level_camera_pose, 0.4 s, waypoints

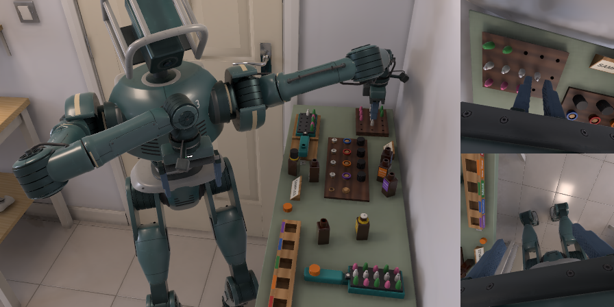R -141 710 799, 0 100 0, -97 0 -23, 110. L 430 888 1320, 1 100 1, -20 1 -98, 19. Base. Camera 952, -5 61 79, 100 7 0
R465678450500600500403500477110 L607722580501600501480501402019 B500500500

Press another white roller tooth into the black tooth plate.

L608731580
